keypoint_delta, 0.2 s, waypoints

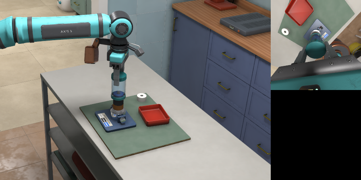R -31 824 1544, 0 100 0, -23 0 -97, 58. Camera 1024, 2 49 87, 100 -4 0

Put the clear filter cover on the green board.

R502452495513500488487500514
